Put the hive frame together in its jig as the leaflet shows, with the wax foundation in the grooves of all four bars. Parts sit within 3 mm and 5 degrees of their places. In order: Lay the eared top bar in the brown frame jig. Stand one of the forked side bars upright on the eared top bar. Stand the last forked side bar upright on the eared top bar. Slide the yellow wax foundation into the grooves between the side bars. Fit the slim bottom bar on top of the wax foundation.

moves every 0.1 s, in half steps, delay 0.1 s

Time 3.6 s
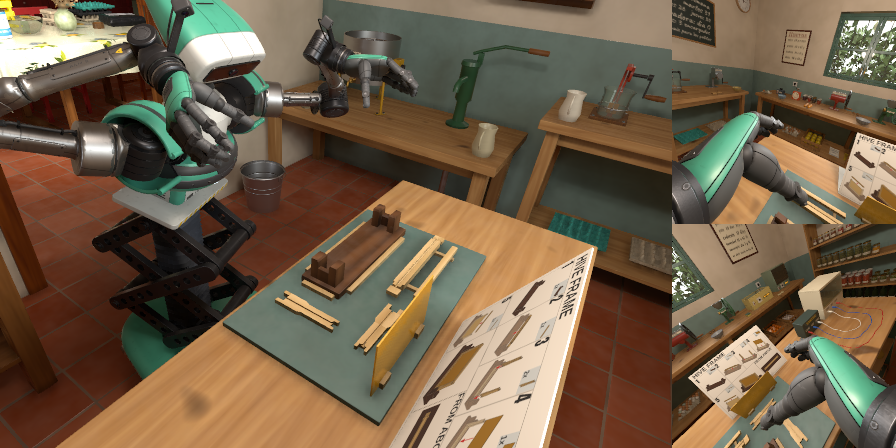C531 R465560408585552491490500400096t515488623i521606624m504606625r487607622l472604602e352567412 L533564493540557429409532474096t515512623i521394624m504394625r487393622l472396602e502597589

hold
B500496499
B501487497
B502473494
B502460492
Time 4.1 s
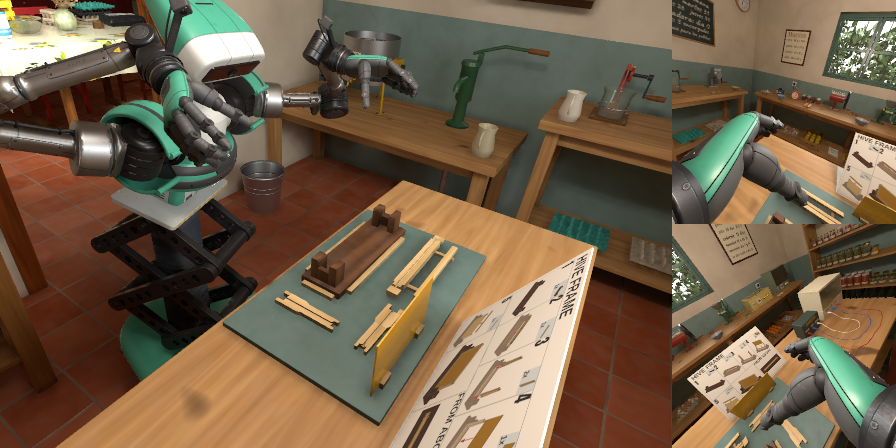C531 R463559404585552490489499401096t515488623i521606624m504606625r487607622l472604602e350567408 L532564489539557428408532475096t515512623i521394624m504394625r487393622l472396602e502597583

B503450490
B503445488
B503443488
L501500502 B502446488
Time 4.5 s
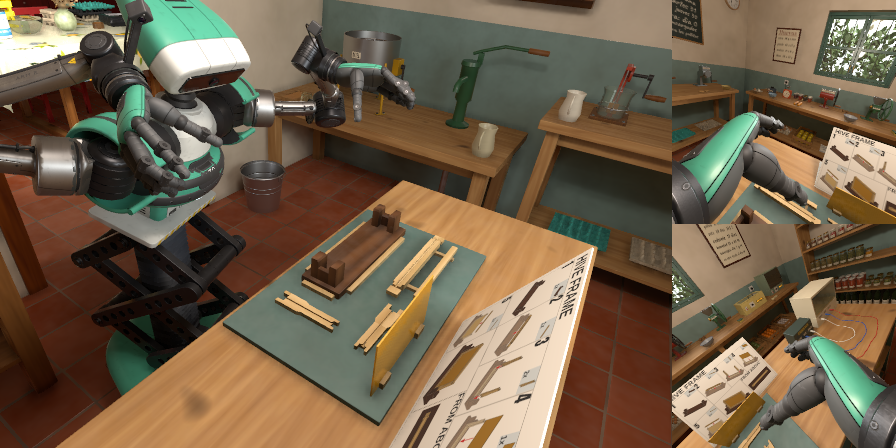C531 R454560379585552488486500401096t515488623i521606624m504606625r487607622l472604602e341567388 L526565461537558427408532478096t515512623i521394624m504394625r487393622l472396602e499597558

R499498503 B503451490
B502460491
B502471494
B501485496
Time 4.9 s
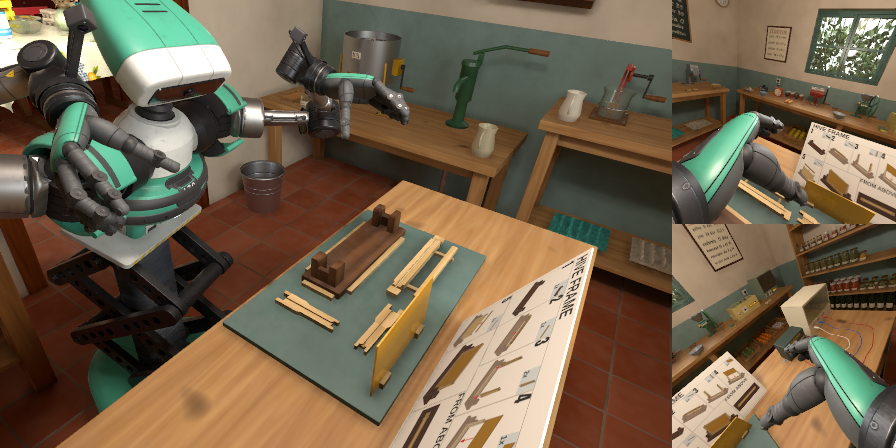C531 R446560359584552486484500401096t515488623i521606624m504606625r487607622l472604602e334567372 L520565440535558426407532481096t515512623i521394624m504394625r487393622l472396602e496597539

hold
hold
hold
hold
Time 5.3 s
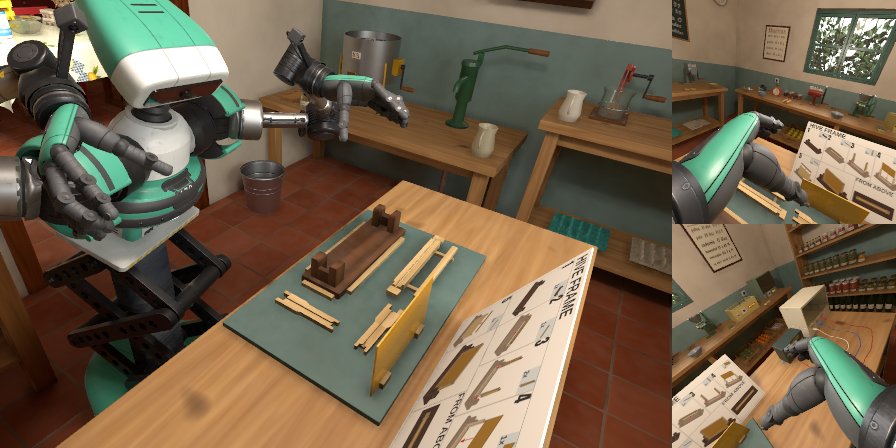C531 R446559360584552486483499401096t515488623i521606624m504606625r487607622l472604602e333567372 L520564441535557426407532481096t515512623i521394624m504394625r487393622l472396602e496597538

hold
hold
hold
hold
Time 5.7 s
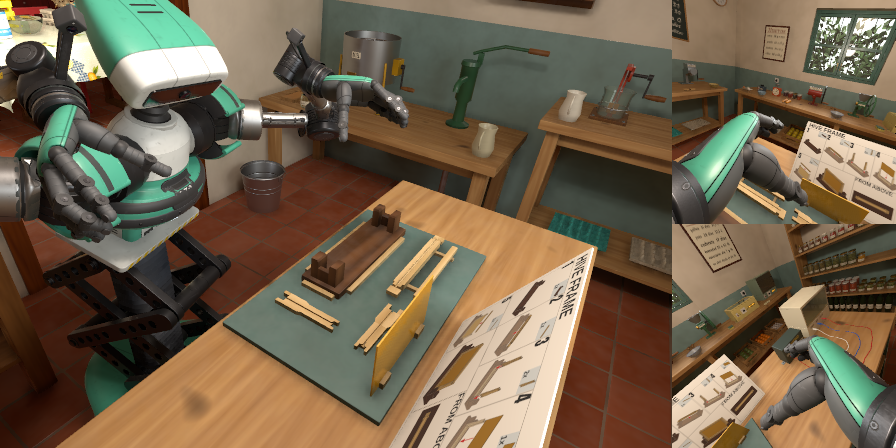C531 R446560359584552486483500401096t515488623i521606624m504606625r487607622l472604602e333567371 L520565440535558426407532481096t515512623i521394624m504394625r487393622l472396602e496597537

hold
hold
R498496501e506506489 L498496501
R496484502e531520444 L496484502e501514478
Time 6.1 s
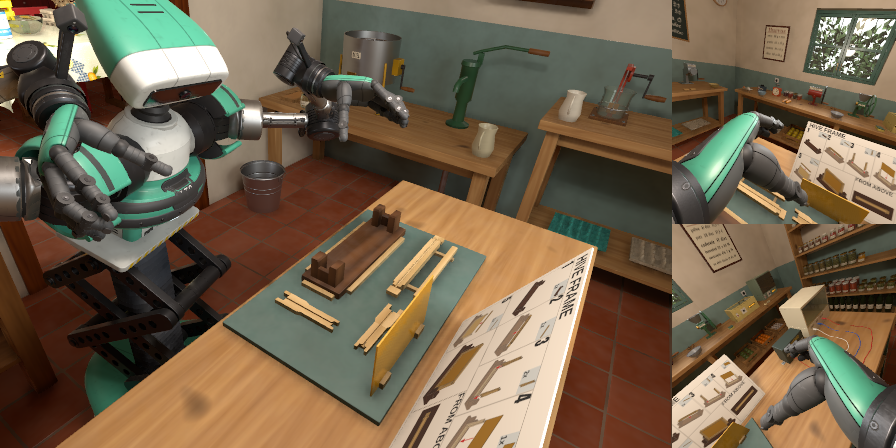C531 R446560359584552486483500401096t515488623i521606624m504606625r487607622l472604602e334568371 L520564440535558426407532481096t515512623i521394624m504394625r487393622l472396602e496597538

R495466503499500498500e538506434 L495464503499500498500e495518456
R496452500e525476453 L496450500e487512449
R496446500e513454476 L498444501e482500447
R499448503e513452481 L501450502e479498450
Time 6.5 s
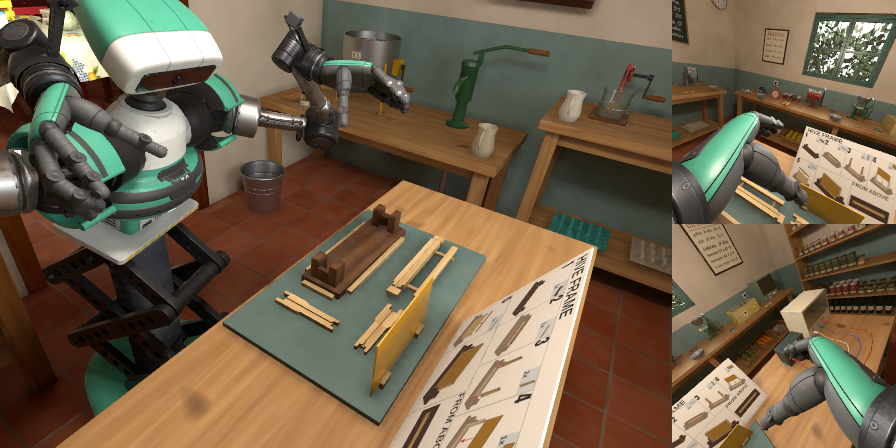C531 R445550360585551485483499401096t515488623i521606624m504606625r487607622l472604602e339565361 L519554440535557426407533481096t515512623i521394624m504394625r487393622l472396602e494599528

R504456500e513456481 L504462500e477498456
R508468498e511464482 L508474498501498502500e472504460
R507486497501500502500e512476483 L507490497e471516461
Re509492487 L504500498e479520470
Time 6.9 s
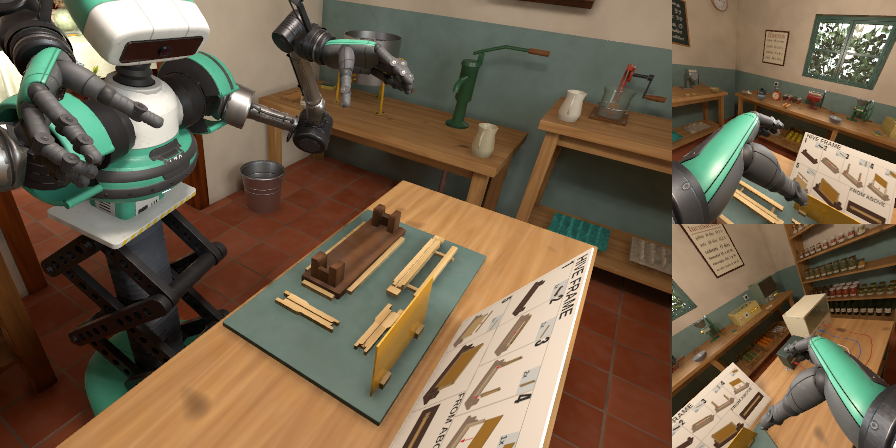C531 R446543359585551485483500401096t515488623i521606624m504606625r487607622l472604602e342557357 L520548440535557426407532481096t515512623i521394624m504394625r487393622l472396602e488599519

Le492514484
R500500500 L501500502500500500500
hold
hold
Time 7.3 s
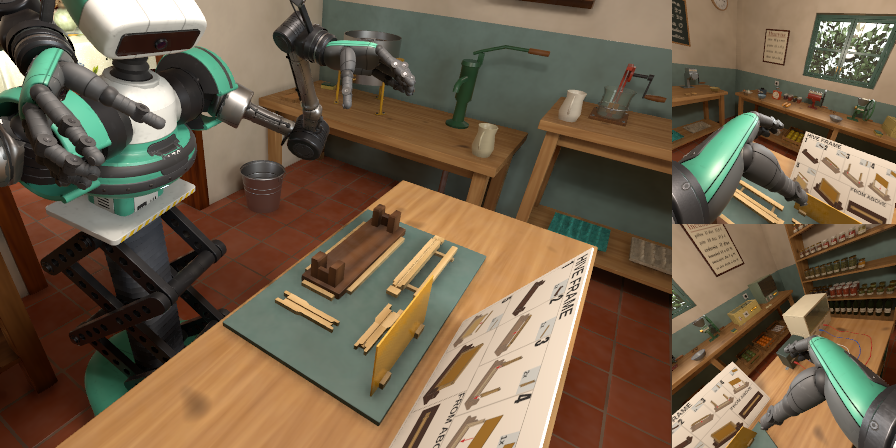C531 R446544359584552486483500401096t515488623i521606624m504606625r487607622l472604602e343558356 L520549440535557426407532481096t515512623i521394624m504394625r487393622l472396602e487601517

L497498499
Li501500500r500511501l500502501
Li502500500m501500500r500542494l502524507
Lm502500500r502564467l506554496
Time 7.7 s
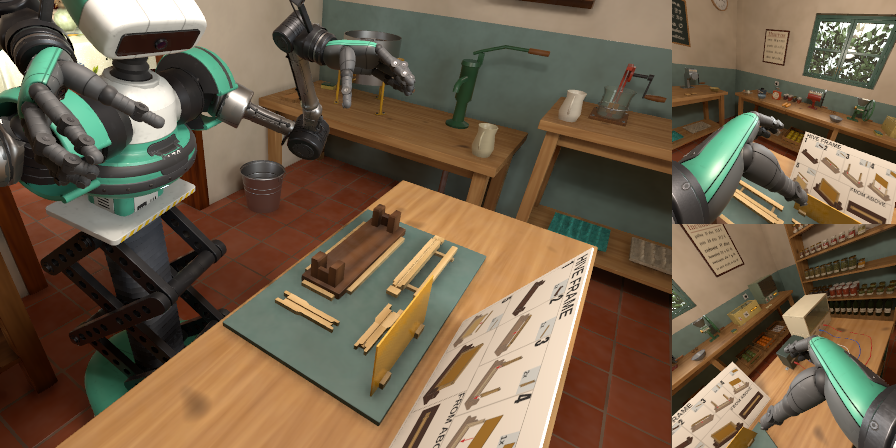C531 R446544359584552486483500401096t515488623i521606624m504606625r487607622l472604602e342557356 L520549440535557426407532481096t515512623i522395624m504394625r487409622l472402605e487601517

Li502500500r503552448l507562468
Lr502525456l504538454
Ll502512463
Lr500500495l500499483
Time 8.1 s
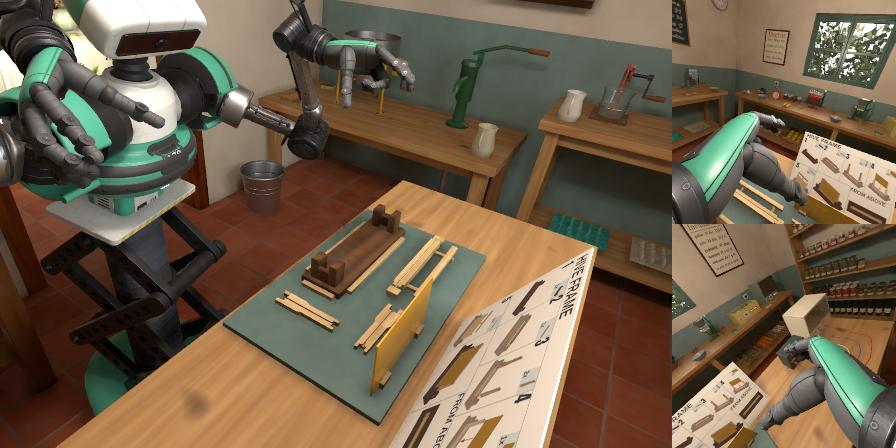C531 R446544359584552486483500401096t515488623i521606624m504606625r487607622l472604602e342557356 L520549440535557426407532481096t515512623i524395624m506394625r490461571l478461566e487601517

Li500502501r500499495l501500494
L506512504503502501500t500494501i500509501m500506500
L516532506508508503500t500489501i500514501m500512500
L530558508514514502500t500489501i500512500m500512500
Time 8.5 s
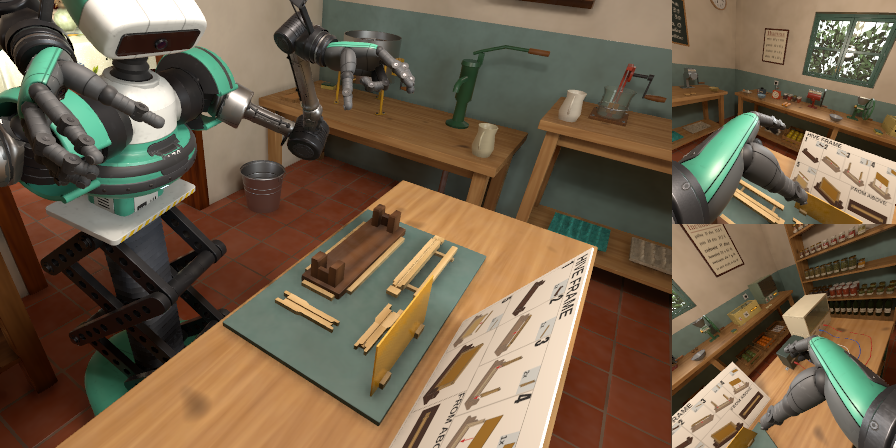C531 R446544359584552486483500401096t515488623i521606624m504606625r487607622l472604602e342557356 L521552441533560427407532484090t515507624i524404626m506400625r490460567l479461560e487603519

L541580512520518504500t500487500i500510499m500512500
L548594513522522505500t500487500i500511500m500512500
L551598514522524505500t500487500i500512500m500512500
L550600512524524504500t500487500i500512500m500512500
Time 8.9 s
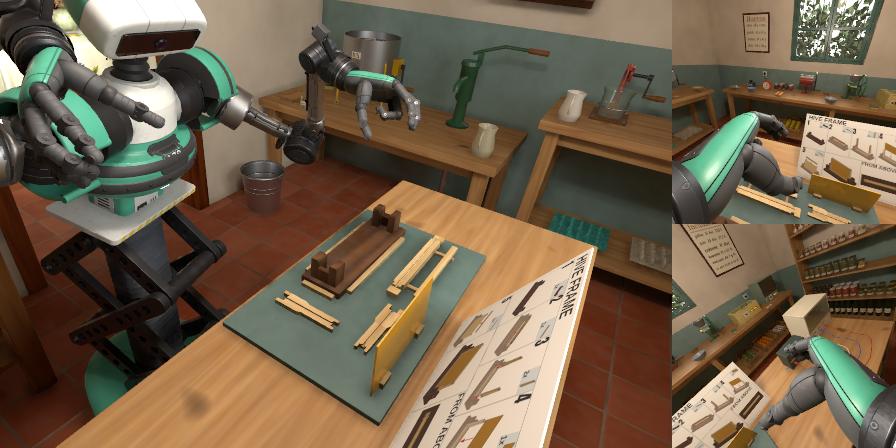C531 R446544359584552486483500401096t515488623i521606624m504606625r487607622l472604602e342557356 L530570443520571433404529503059t515491624i524418625m506415625r490460567l479461560e482611528

L548600513524522504500t500490500i500505500m500511500
L548600513522522505500t500497500i500504500m500505500e486510535
L550600512522522505500t500498500m500503500
L550600512524522504500t500498500i500502500m500502500r500500499
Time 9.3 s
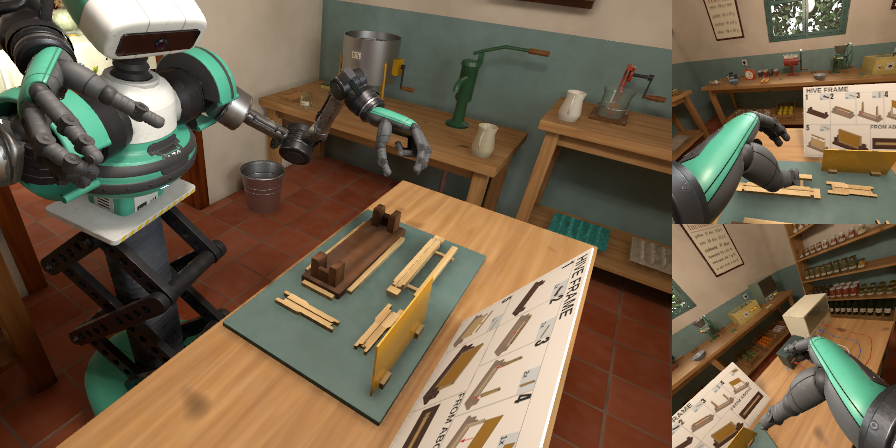C531 R446544359584552486483500401096t515488623i521606624m504606625r487607622l472604602e342557356 L540592446507582443406524523043t515483624i524425625m506424625r490460567l479461560e479614535

L548602513524524504500t501488498i499506499m500507498r500500497l500500498
L548602513524524504500t500498500i500502500m500501500r500500499l500499500
L550602512524522504500i500499500l500500501
L546598509522520505500r500500501
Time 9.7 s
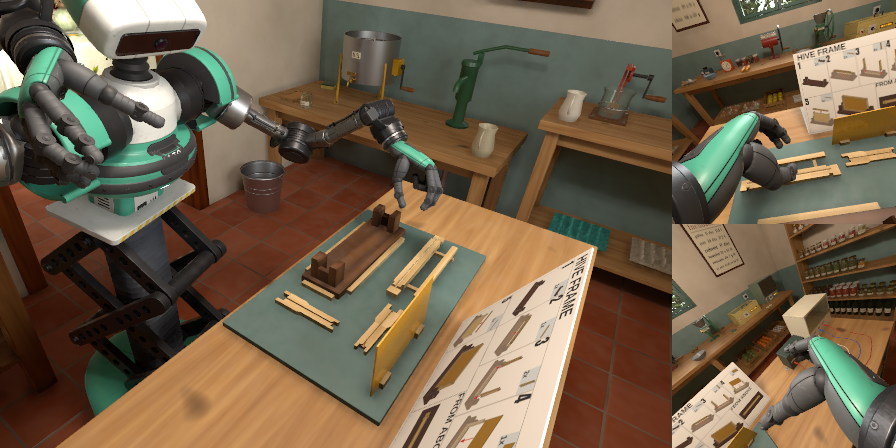C531 R446544359584552486483500401096t515488623i521606624m504606625r487607622l472604602e342557356 L550614449495591458411515542036t515478624i524428625m506427625r490460565l479461559e479614535

L542596509520520506500
L532586507517516503500t500501500
L520576506512510501500
L510558502
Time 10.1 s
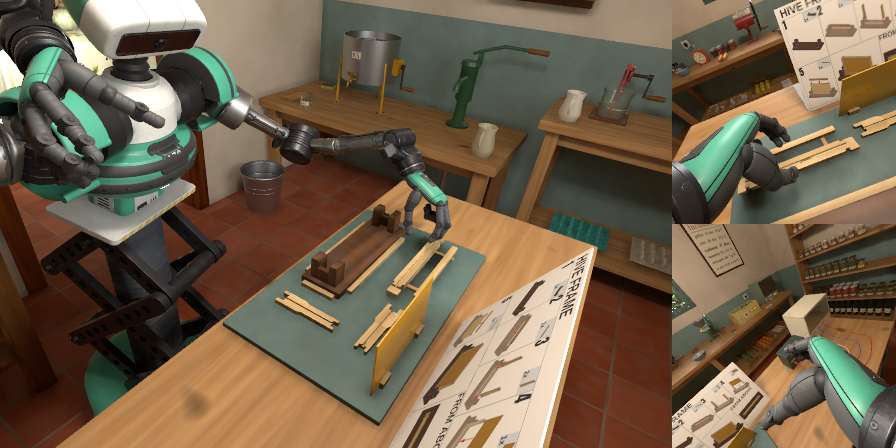C531 R446544359584552486483500401096t515488623i521606624m504606625r487607622l472604602e342557356 L557632451488595470416507554039t515480624i524426625m506426625r490460566l479461560e480613531

L503542501502502499500
L500524500
L500510500
L500502500
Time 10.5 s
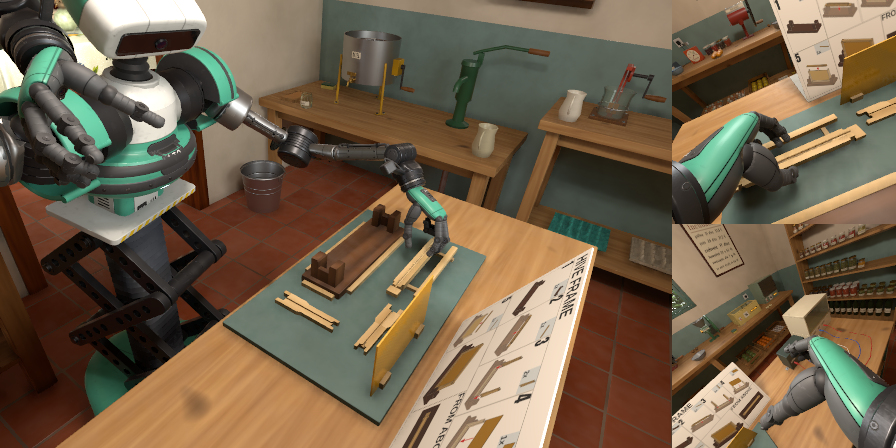C531 R446544359584552486483500401096t515488623i521606624m504606625r487607622l472604602e342557356 L557638451488595471416506555039t515480624i524426625m506426625r490460566l479461560e479615531

hold
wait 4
L499500498
L500502496
L499502494
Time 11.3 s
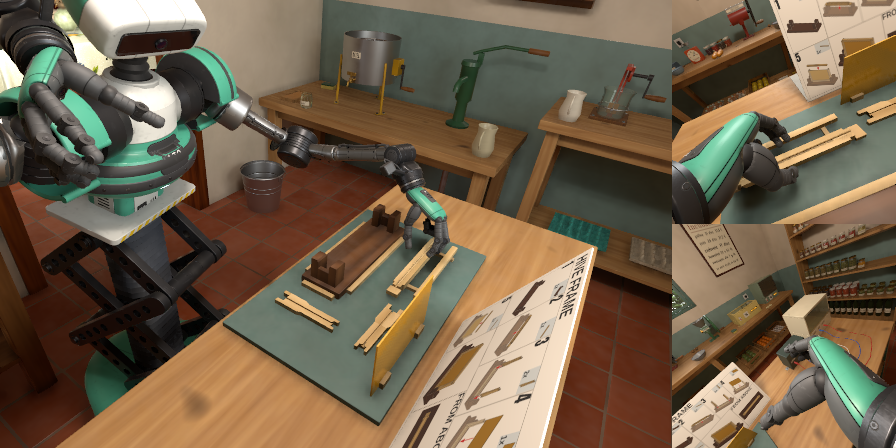C531 R446544359584552486483500401096t515488623i521606624m504606625r487607622l472604602e342557356 L557639450488595471416506554039t515480624i524426625m506426625r490460566l479461560e479615531

L499502494
L500506496
L499510498
L498510501
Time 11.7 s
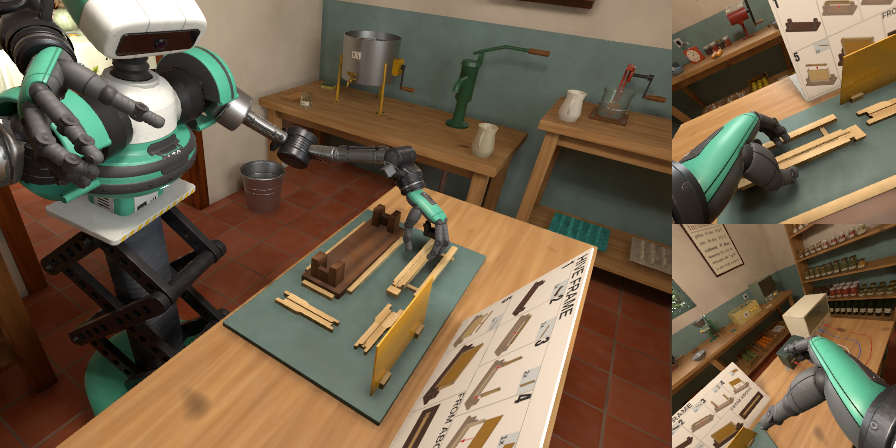C531 R446544359584552486483500401096t515488623i521606624m504606625r487607622l472604602e342557356 L557640450488595471416507554039t515480624i524426625m506426625r490460566l479461560e479615530

L498510501
L500510500
L500510500
L500510500
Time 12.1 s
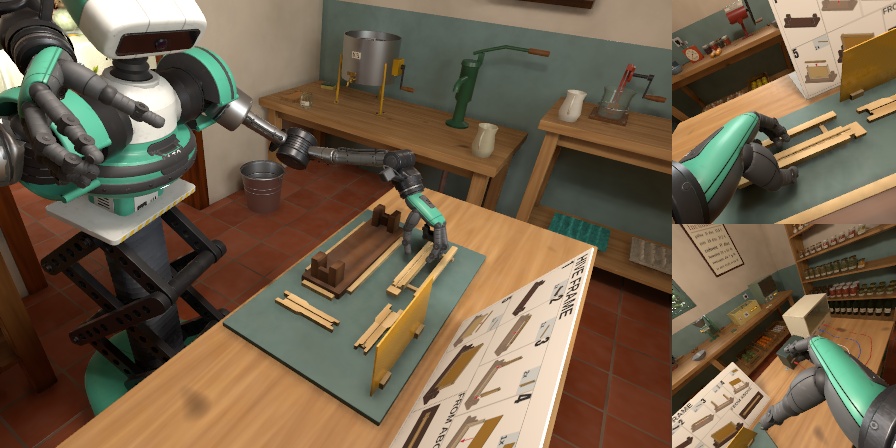C531 R446544359584552486483500401096t515488623i521606624m504606625r487607622l472604602e342557356 L557642450488595471416507555039t515480624i524426625m506426625r490460566l479461560e479616530

L500512500
L500512500
L500510500
L500508500
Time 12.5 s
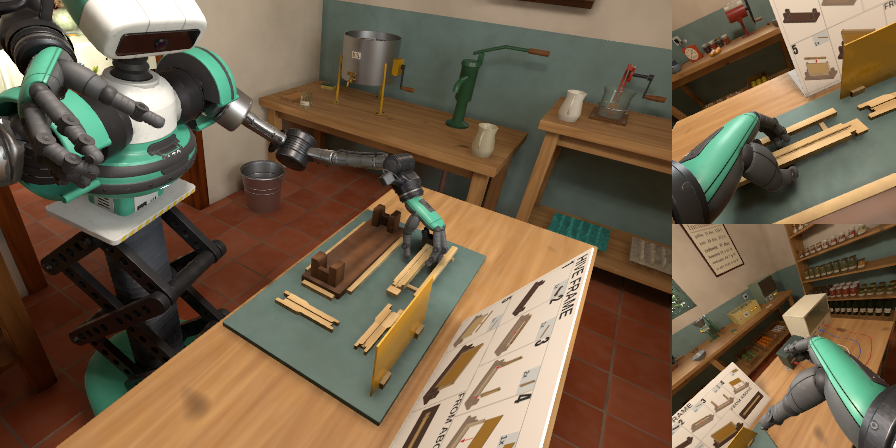C531 R446544359584552486483500401096t515488623i521606624m504606625r487607622l472604602e342557356 L557645450488595471416506554039t515480624i524426625m506426625r490460566l479461560e478617530

L500508500
hold
L500502500
hold
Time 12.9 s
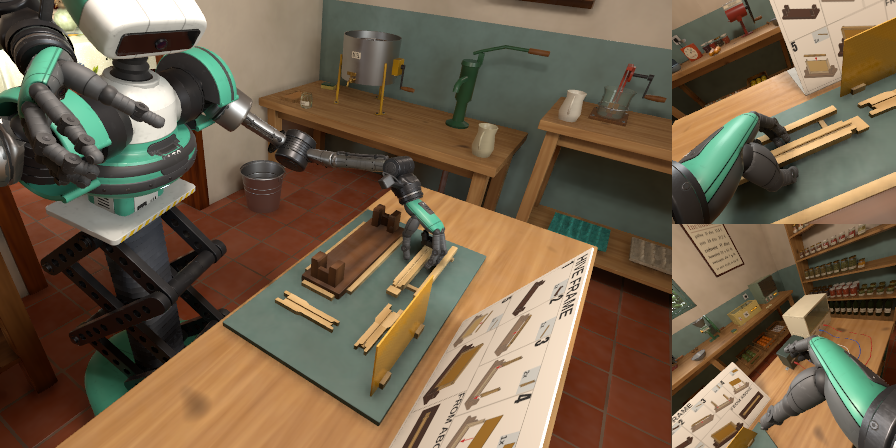C531 R446544359584552486483500401096t515488623i521606624m504606625r487607622l472604602e342557356 L557646450488595471416506554039t515480624i524426625m506426625r490460566l479461560e478617530

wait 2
Lt500497500i500503500m500503500
Lt500495500i500505500m500505500
hold
Lt500496500i500504500m501505500
Lt500496500i500504500m501505500
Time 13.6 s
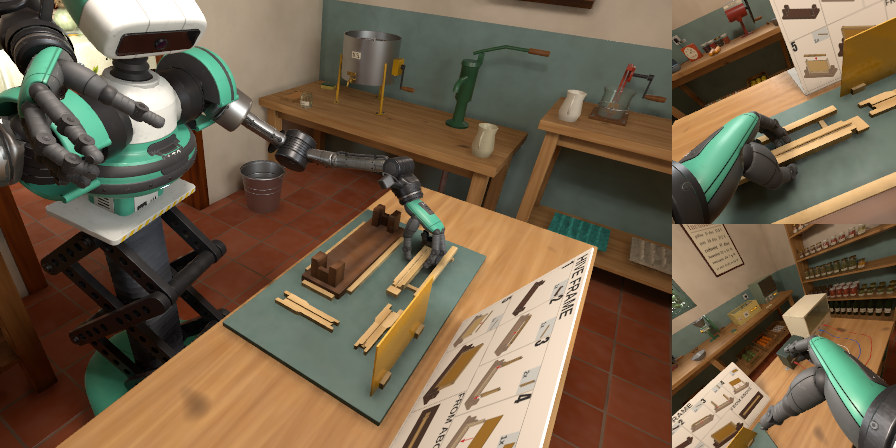C531 R446544359584552486483500401096t515488623i521606624m504606625r487607622l472604602e342557356 L557646450488595471416507554029t515476624i524431625m506431625r490460566l479461560e478617530

Li500504500m500505500
Lt500496500i500505500m500505500
Lt500501500i500505500m500501500
Li500502500
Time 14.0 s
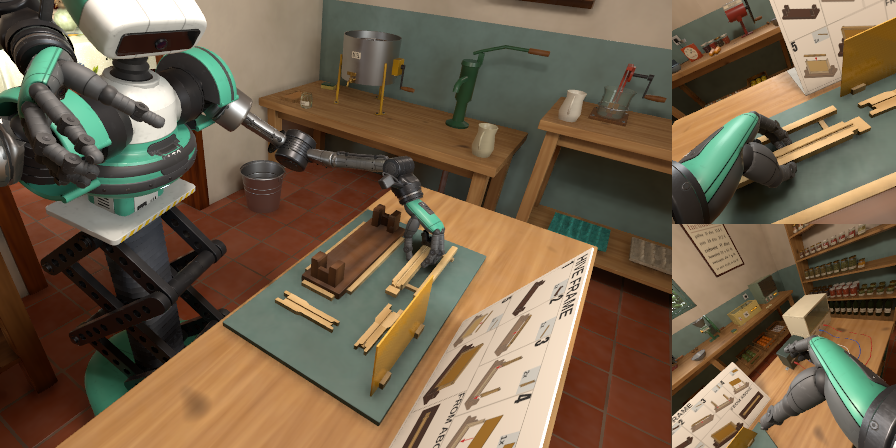C531 R446544359584552486483500401096t515488623i521606624m504606625r487607622l472604602e342557356 L557646450488595471416507554023t515474625i524435626m507435626r490460566l479461560e478617530

Lt501489498i499503499m500505498r500500499l500500499
Lt502478494i499507498m499510496r500500497l501500497
Lt502472491i498511497m499513495
L498494501t502475491i499512496r500500497l501499497
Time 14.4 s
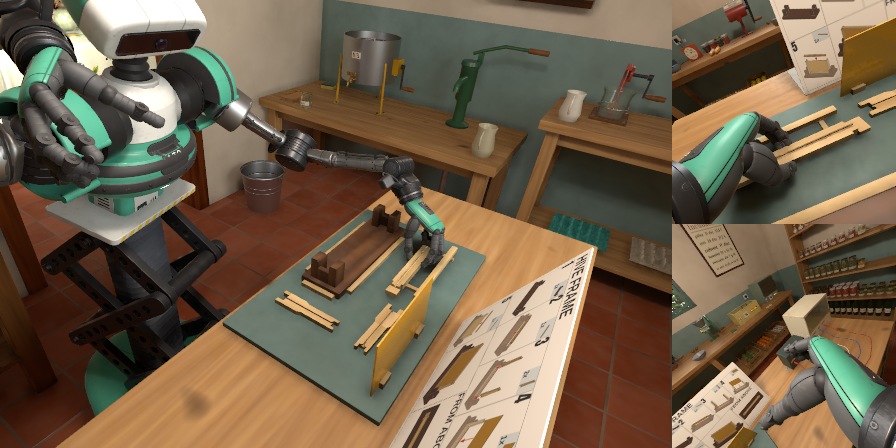C531 R446544359584552486483500401096t515488623i521606624m504606625r487607622l472604602e342557356 L557646450488595471416506554021t516472624i524436626m506436625r490460564l479461558e478617530

L498478501t502475491i498513495m499514494r500500497l501500497
L498460501
L489444501r500500497l500500498
R500500500 L474438506
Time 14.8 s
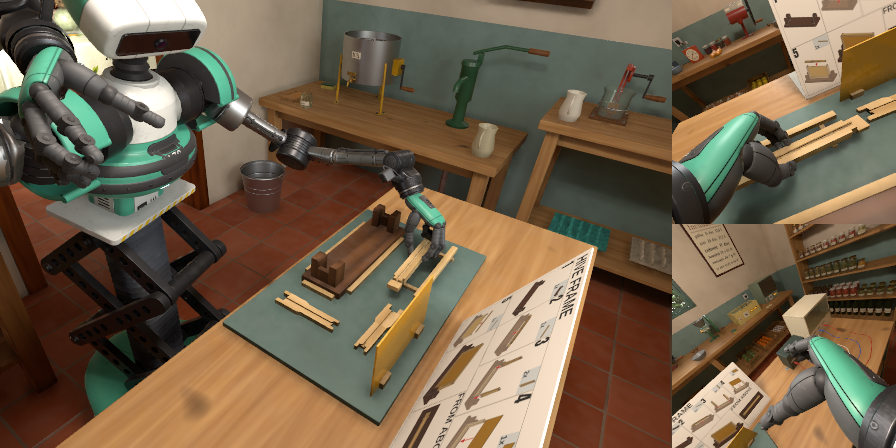C531 R446544359584552486483500401096t515488623i521606624m504606625r487607622l472604602e342557356 L556639450489595471416507554020t515472624i523436625m506437625r490460561l479461555e479616531

L452436511r500499497l500500498
L431440517
L414456520r500499498l500499498e478506557
L406470522
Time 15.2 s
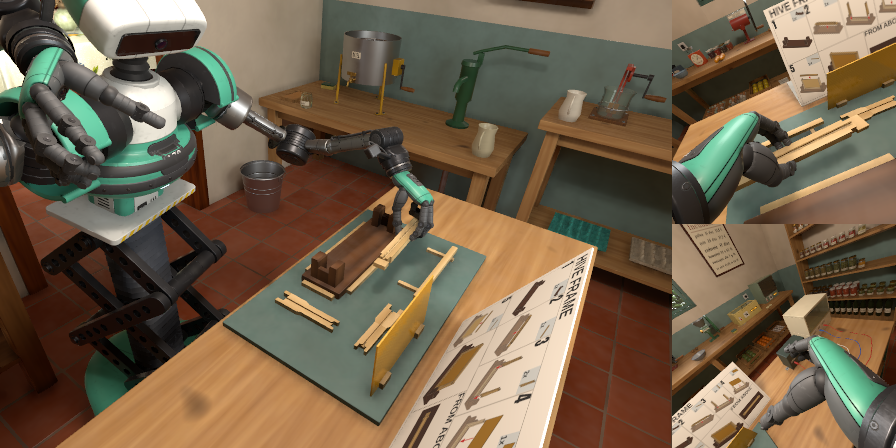C531 R446544359584552486483500401096t515488623i521606624m504606625r487607622l472604602e343557356 L543627453489595471416507554020t515472624i523436625m506437625r490460558l479460553e476616539

L408480521501500502500
L415482517t501474491r500499499l500499499
L433490513
L452502511
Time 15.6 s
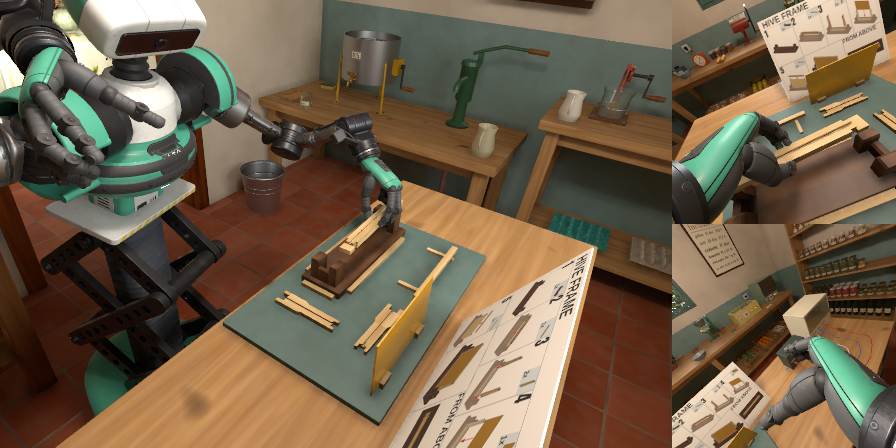C531 R446544359584552486483500401096t515488623i521606624m504606625r487607622l472604602e342557356 L526624457489595471416507554020t515472624i523436625m506437625r490459557l478459551e471618549

L475514507i499512497r499498499
L490520502
hold
hold
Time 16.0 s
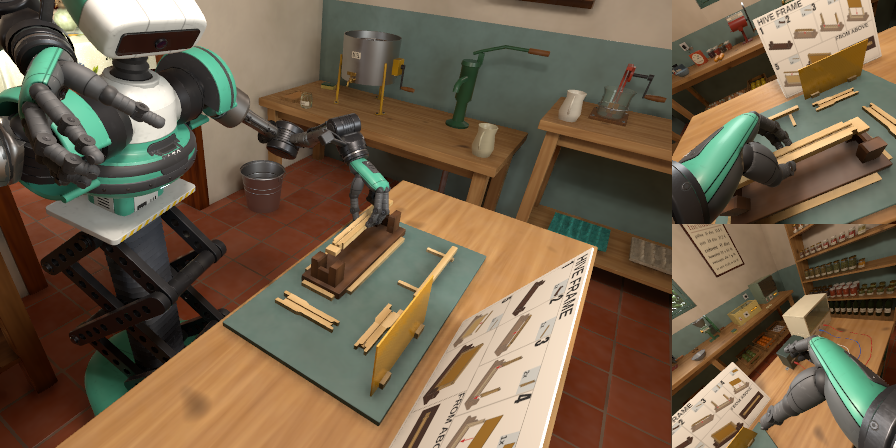C531 R446544359584552486483500401096t515488623i521606624m504606625r487607622l472604602e342557356 L523627458488595471416506554020t515472624i523436625m506437625r490457556l478459551e468619551

L500500500
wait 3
L498510501499502503500
L499522503501504506500
L501532502
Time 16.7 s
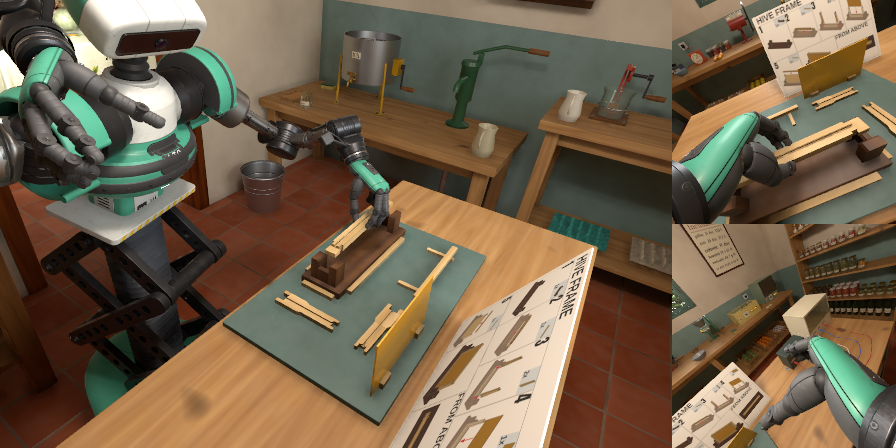C531 R446544359584552486483500401096t515488623i521606624m504606625r487607622l472604602e342557356 L522628458487595471417505555020t515472624i523436626m506437625r490457556l478459551e468619552

L500536500499502503500
L500538500
L499540503500500500500
L500538500
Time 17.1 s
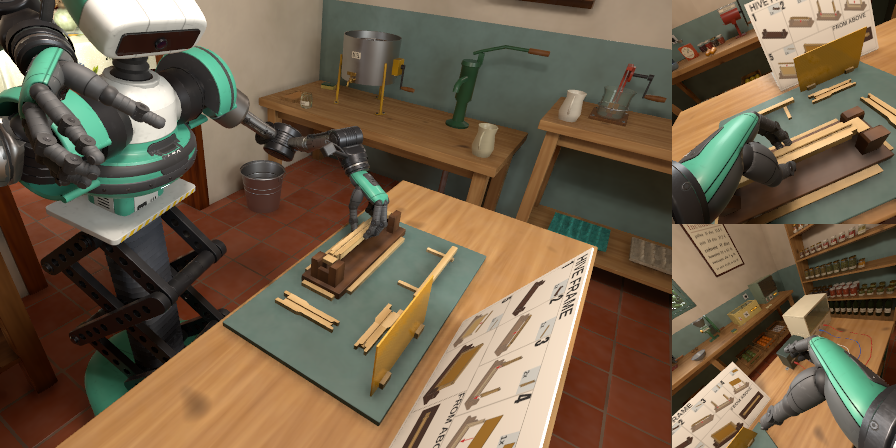C531 R446544359584552486483500401096t515488623i521606624m504606625r487607622l472604602e342557356 L523636458485594471417504556020t515472624i523436626m506437625r490457556l478459551e465621552

L500536500
L500528500
L499520503
hold
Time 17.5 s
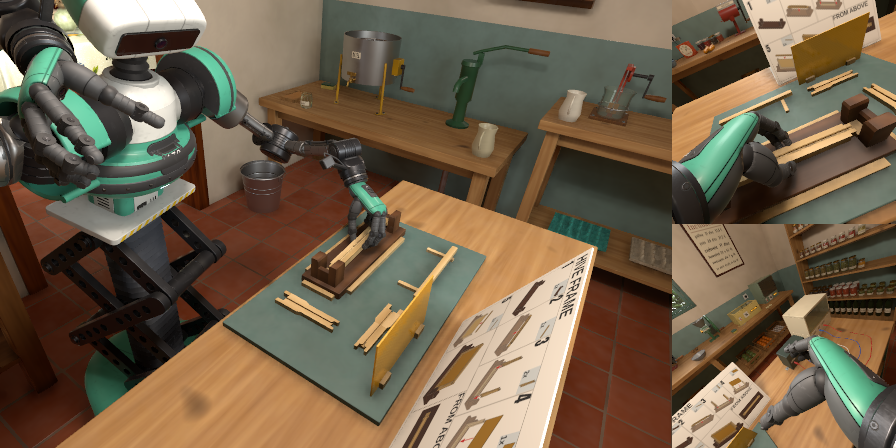C531 R446544359584552486483500401096t515488623i521606624m504606625r487607622l472604602e342557356 L522643458485595471417504556020t515472624i523436626m506437625r490457556l478459551e463623553

L500502500
hold
L500500500
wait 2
Lt501487496i499506498m500507498
L500498500t500499500i500501500m500501500
Lt500501500i500499500m500499500
Lt500501500i500498500m500498500
Lt500501500i500497500m500498500
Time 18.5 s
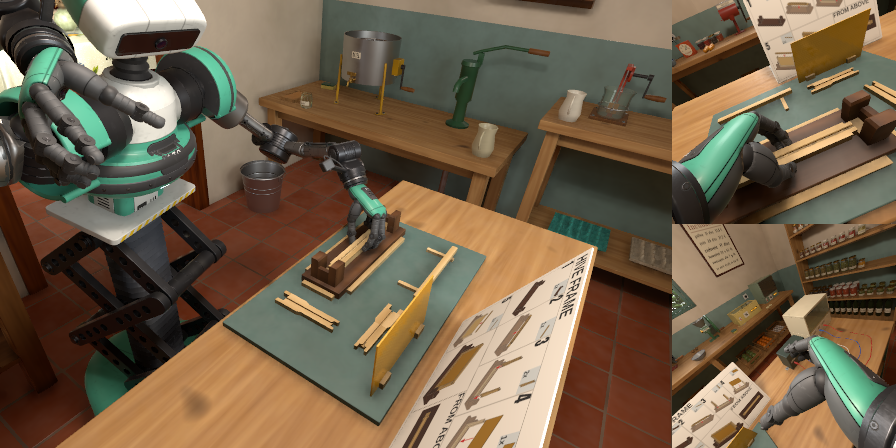C531 R446544359584552486483500401096t515488623i521606624m504606625r487607622l472604602e342557356 L523643458485595471417504556024t515474625i523435626m506435625r490457556l478459551e463623553

Lt500502500i500497500m500497500
Lt500507500i500492500m500491500r500501504l500500502
Lt500505500i500494500m500493500l500501503
Lr500502507l501502506
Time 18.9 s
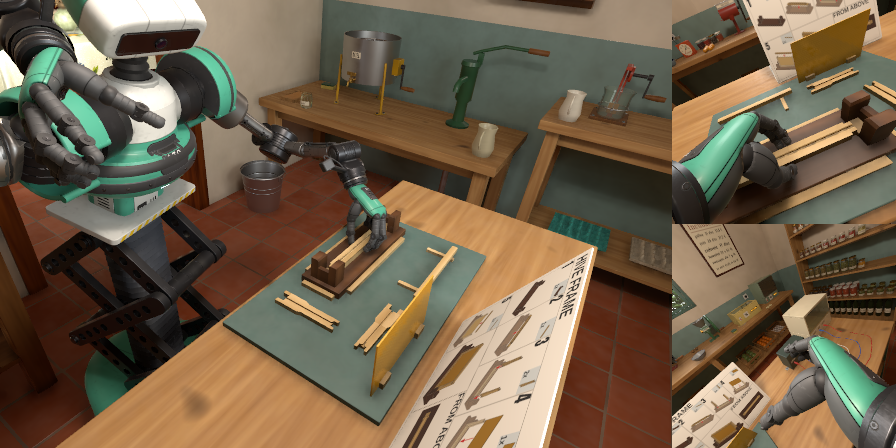C531 R446544359584552486483500401096t515488623i521606624m504606625r487607622l472604602e342557356 L523643458485595471417504556036t515479625i523428626m506428626r490458559l478459553e463623553

hold
R501500502499496503500 L500490500i500499500r500500503l500500503
R504500503496486506500 L500470500r500500502l500500502
R505502502493476510500 L497452495500504500500r500500502
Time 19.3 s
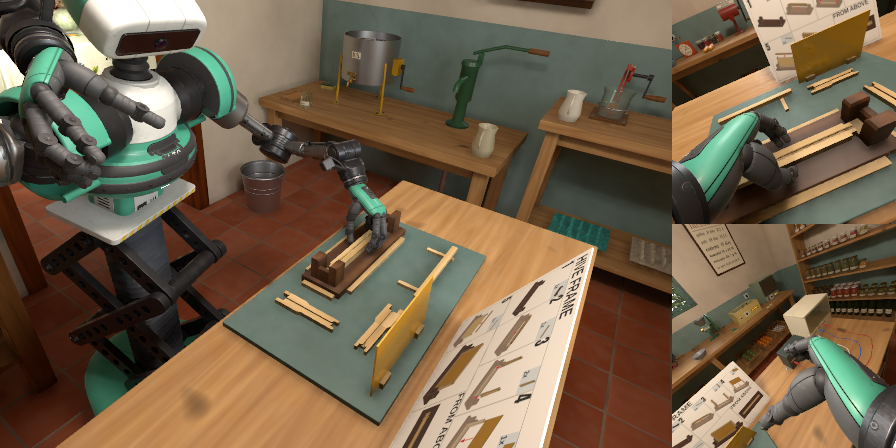C531 R447544360584553488487498401096t515488623i521606624m504606625r487607622l472604602e342558356 L523641458485595471417504556038t515480625i524426626m506427626r490459563l478460558e464622553

R509504505491468513500 L492446482501514497500r500501503
R512506507492466515500 L487450468502524495500r500500501l501500501
R518508509492464515500 L485462458503532492500r500501501
R523510511490464516500 L482472453503536492500
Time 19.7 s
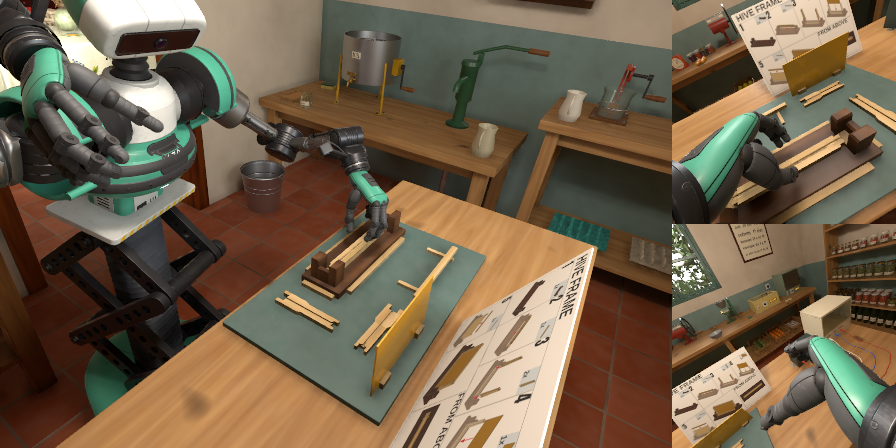C531 R449546362579561505512492401096t515488623i521606624m504606625r487607622l472604602e339561358 L520631452484595475427506568038t515480625i524426626m506427626r490459566l479461559e470620548

R526512519489466514500 L479480450503538492500
R533516524491466513500 L482482451503538492500
R541524532492466515500 L482484451503538492500
R552530540492464515500 L482484451500540491500
